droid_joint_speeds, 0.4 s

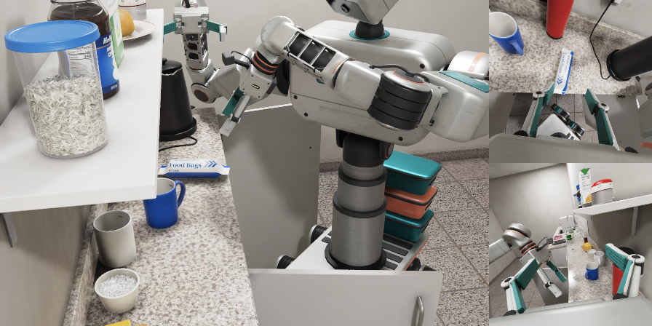R joints -15 57 81 141 -77 76 -24, 341 -356 359, 73 68 -7, 68 -73 2, 144. L joints 107 -4 -77 103 -117 84 36, 364 -228 173, 15 -53 -84, -80 -56 21, 72. Torso joints 262. Camera 1307 580 711, -69 -55 -47, -61 79 -3

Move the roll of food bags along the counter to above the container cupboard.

done
